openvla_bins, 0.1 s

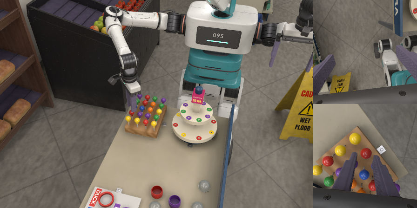R -116 12 1360, 0 73 69, -46 -61 65, 33. L 531 -153 1148, 0 73 68, -97 -17 18, 128. Base. Camera 1027, 0 -73 -68

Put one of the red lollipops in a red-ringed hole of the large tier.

127 130 130 128 128 127 65 128 128 128 128 128 128 255 128 128 128
